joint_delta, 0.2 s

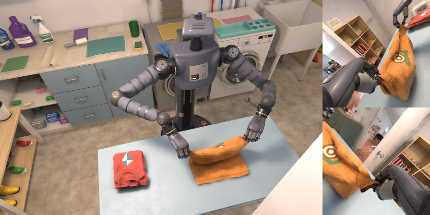R joints 71 70 -75 118 53 -43 39, 563 -242 176, 27 11 -96, 89 36 29, 0, tips 16 48 121, 20 62 126, 3 57 124, -12 54 122, -28 57 109. L joints 47 40 -36 106 68 -64 -6, 575 117 186, 19 -23 -95, -62 73 -30, 0, tips 17 -45 121, 23 -60 126, 4 -57 125, -13 -52 122, -28 -54 109. Torso joints 671. Base. Camera 1121 -456 1237, -65 13 -75, 26 96 -6

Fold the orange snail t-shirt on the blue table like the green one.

R480514493525489497511500t503518491i500482493m501495498r500501500 L475515491534480496520500t501480490i497518493m501508496r500500500l500500500 B500500500
